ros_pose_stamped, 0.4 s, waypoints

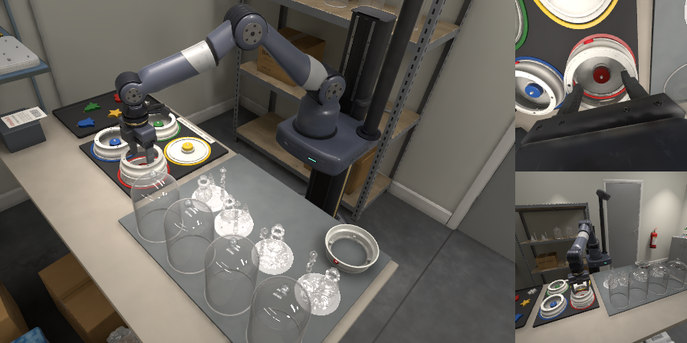R 633 -218 74, 0 -1 -100, -5 100 -1, 73. Base. Camera 1031 569 763, -58 -49 -65, -69 72 8
pose: {position: {x: 0.6328, y: -0.2177, z: 0.0745}, orientation: {x: 0.024, y: -1.000, z: 0.003, w: 0.001}}
gripper: {position: 0.0726}
base: {forward: 0.0000, left: 0.0000, turn_left: 0.000}

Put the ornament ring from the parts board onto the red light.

pose: {position: {x: 0.6334, y: -0.2177, z: 0.0609}, orientation: {x: -0.001, y: -1.000, z: 0.004, w: -0.001}}
gripper: {position: 0.0803}
base: {forward: 0.0002, left: -0.0001, turn_left: 0.000}
